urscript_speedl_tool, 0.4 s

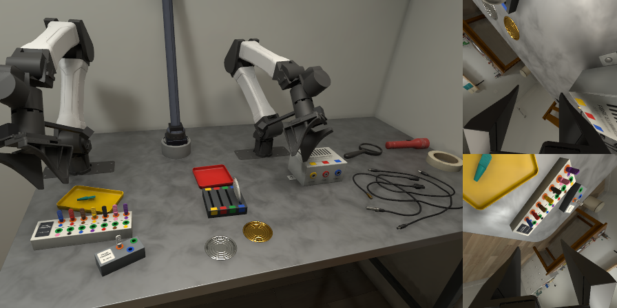R -360 390 545, 21 78 -59, 88 -41 -24, 75. L 213 397 740, 16 63 -76, 61 54 58, 75. Camera 515, 3 48 88, 100 -6 0

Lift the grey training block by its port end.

speedl(in_tool([0.004, 0.020, -0.003, -0.12, 0.12, -0.45]), a=5) # right
rq_move(167) # right
speedl(in_tool([0.052, -0.100, 0.019, 0.26, 0.34, 0.51]), a=5) # left
rq_move(58) # left
